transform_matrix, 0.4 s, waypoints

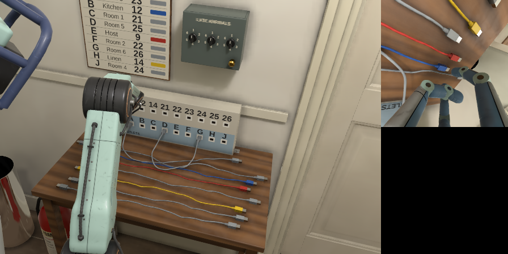R 500 232 53, 1 46 -89, 2 89 46, 34, tips 0 26 111, 22 12 146, -21 12 147. Base. Camera -409 -289 843, 80 17 -57, 24 -97 6
matrix: -1.000 0.017 0.009 0.500 0.019 0.889 0.457 0.232 0.000 0.457 -0.889 0.053; gripper: 0.034; thumb: 0.000 0.026 0.111; index: 0.022 0.012 0.146; middle: -0.021 0.012 0.147
base: 0.000 0.000 0.000

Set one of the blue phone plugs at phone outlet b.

matrix: -1.000 0.020 0.011 0.498 0.022 0.888 0.459 0.234 0.000 0.460 -0.888 0.013; thumb: 0.000 0.025 0.111; middle: -0.022 0.011 0.147
base: 0.000 0.000 -0.001
